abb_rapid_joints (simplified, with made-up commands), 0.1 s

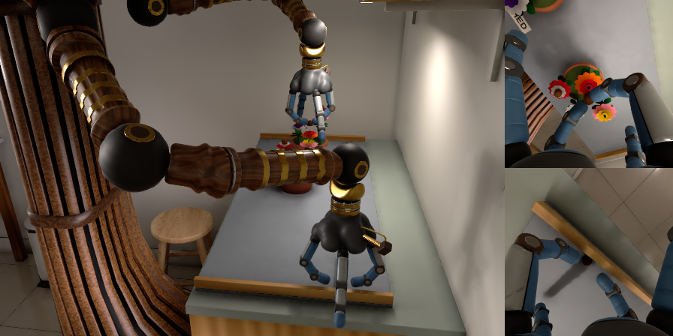R joints 57 68 -101 89 -115 82 40, 688 -374 874, -1 -6 -100, -100 5 1, 43, tips 0 -31 162, 146 0 157, 0 31 163, -140 0 163. L joints 46 97 -106 116 -90 73 87, 604 183 1058, -1 1 -100, 95 31 0, 12, tips 0 16 163, 122 0 174, 0 -16 162, -121 0 174. Torso joints 446. Base. Camera 631 -1174 1511, -15 90 -41, 99 15 -3
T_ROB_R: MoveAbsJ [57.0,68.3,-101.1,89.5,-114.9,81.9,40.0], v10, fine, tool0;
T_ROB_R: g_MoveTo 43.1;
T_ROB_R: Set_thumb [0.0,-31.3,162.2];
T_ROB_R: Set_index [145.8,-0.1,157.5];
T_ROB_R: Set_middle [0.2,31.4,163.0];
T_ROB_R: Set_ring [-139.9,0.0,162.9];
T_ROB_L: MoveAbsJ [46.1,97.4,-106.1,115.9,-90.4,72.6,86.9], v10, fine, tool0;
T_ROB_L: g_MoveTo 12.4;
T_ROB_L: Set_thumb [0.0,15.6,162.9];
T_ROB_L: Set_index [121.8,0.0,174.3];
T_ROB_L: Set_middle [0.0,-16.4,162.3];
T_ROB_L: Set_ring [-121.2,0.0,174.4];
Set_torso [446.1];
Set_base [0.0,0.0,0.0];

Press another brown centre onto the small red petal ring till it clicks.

T_ROB_R: MoveAbsJ [57.0,68.3,-101.2,89.5,-114.9,81.9,40.1], v10, fine, tool0;
T_ROB_R: g_MoveTo 43.2;
T_ROB_R: Set_thumb [0.0,-31.4,162.3];
T_ROB_R: Set_index [145.5,-0.1,157.9];
T_ROB_R: Set_middle [0.2,31.1,162.9];
T_ROB_R: Set_ring [-145.5,0.0,157.2];
T_ROB_L: MoveAbsJ [46.0,96.6,-106.9,115.9,-91.6,71.8,86.8], v80, fine, tool0;
T_ROB_L: g_MoveTo 0.0;
T_ROB_L: Set_thumb [0.0,13.3,161.3];
T_ROB_L: Set_index [121.4,0.0,174.4];
T_ROB_L: Set_middle [-0.1,-12.2,159.7];
T_ROB_L: Set_ring [-121.5,0.0,173.8];
Set_base [0.0,-0.1,0.0];
